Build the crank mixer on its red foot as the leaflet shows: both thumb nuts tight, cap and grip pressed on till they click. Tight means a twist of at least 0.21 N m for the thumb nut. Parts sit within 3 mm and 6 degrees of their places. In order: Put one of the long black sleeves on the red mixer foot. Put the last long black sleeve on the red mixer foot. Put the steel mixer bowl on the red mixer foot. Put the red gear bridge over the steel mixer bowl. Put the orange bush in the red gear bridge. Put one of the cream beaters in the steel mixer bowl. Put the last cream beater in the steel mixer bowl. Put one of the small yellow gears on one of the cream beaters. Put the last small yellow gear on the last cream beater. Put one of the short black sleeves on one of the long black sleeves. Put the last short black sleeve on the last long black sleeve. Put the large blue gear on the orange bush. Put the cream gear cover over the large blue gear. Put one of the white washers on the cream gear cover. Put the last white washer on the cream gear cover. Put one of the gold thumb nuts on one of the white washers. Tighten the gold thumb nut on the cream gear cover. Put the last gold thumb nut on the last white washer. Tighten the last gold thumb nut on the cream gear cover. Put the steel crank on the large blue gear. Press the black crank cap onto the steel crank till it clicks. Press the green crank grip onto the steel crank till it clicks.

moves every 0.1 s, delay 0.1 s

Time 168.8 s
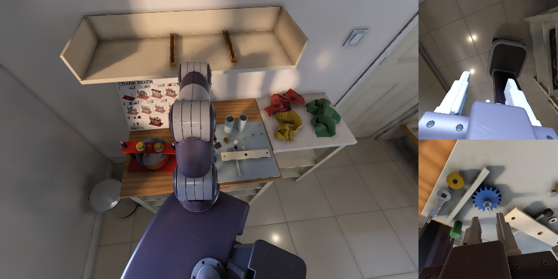C558 R506703353521597485560500580028e494579351 L404652208499600500540500592060e440535203 E433558

R501505498502513502500
R501505498502513502500
R501504498502512502500
R501504498501510502500
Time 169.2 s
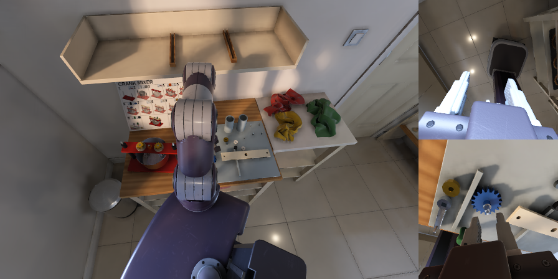C558 R507706353515598484574500567028e497581352 L404652208499600500540500592060e440535203 E433558

R500507498501507501500
R500511498500505500500
R500516499500502500500
R500520500
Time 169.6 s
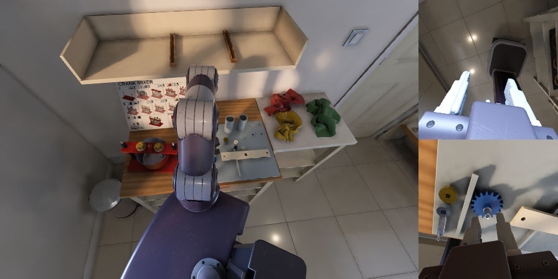C558 R507711353513598483579500561028e498585353 L404652208499600500540500592060e440535203 E433558

R500516500
R500509499
R500504499
hold
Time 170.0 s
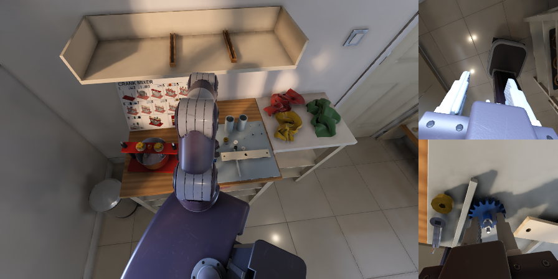C558 R507716352513598483579500562028e498591354 L404652208499600500540500592060e440535203 E433558

hold
R500499500501500500472
hold
R500499499500500500500
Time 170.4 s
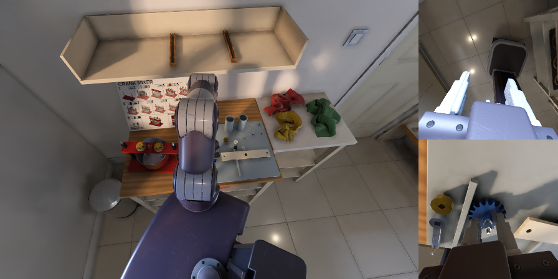C558 R507716353513598483579500561015e498591353 L404652208499600500540500592060e440535203 E433558

hold
hold
hold
R500489499
R499480500
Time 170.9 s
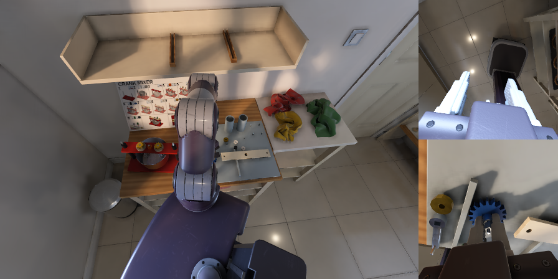C558 R507716352513598483579500561015e498589353 L404652208499600500540500592060e440535203 E433558

R499474499
R497471500500501500500
R489468506502505501500
R480465511505508502500
